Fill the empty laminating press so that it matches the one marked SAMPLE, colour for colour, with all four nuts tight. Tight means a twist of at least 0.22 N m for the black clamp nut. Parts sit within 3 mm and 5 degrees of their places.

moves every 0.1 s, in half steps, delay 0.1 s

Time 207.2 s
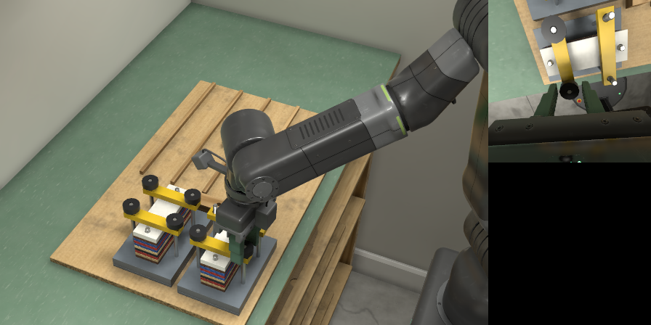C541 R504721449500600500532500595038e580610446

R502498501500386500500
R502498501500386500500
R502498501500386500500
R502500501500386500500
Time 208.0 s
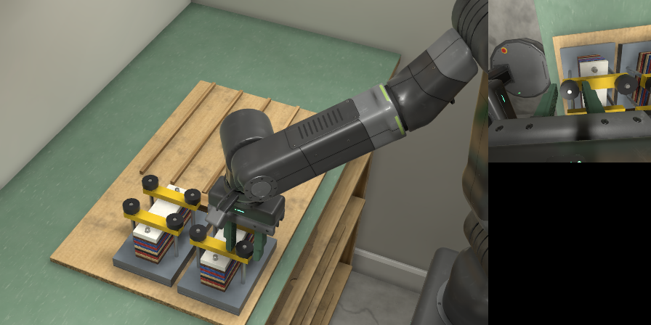C541 R503721449500600500402501522038e580610446

R502498501500392500479
R502500501499432502500
R502500501499474502500
hold
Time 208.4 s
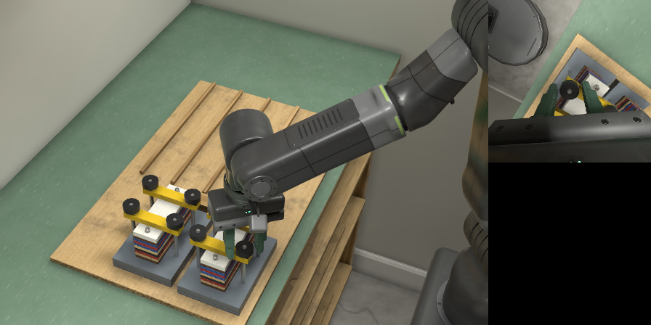C541 R504721449500600500404500472038e580610446

hold
hold
R502498501500510500500
R502498501500550500500
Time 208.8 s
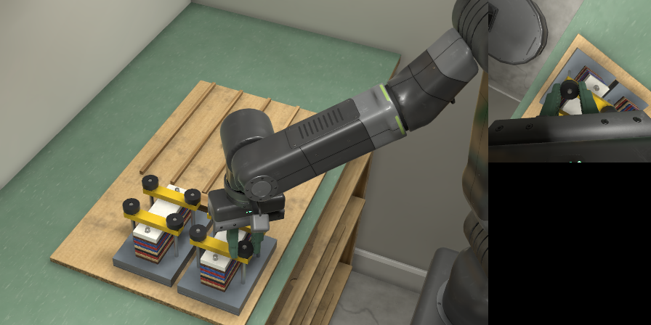C541 R503721449500600500404500473027e580610446

R502498501500594500500
R502498501500618500500
R502498501500622500500
R502498501500622500500
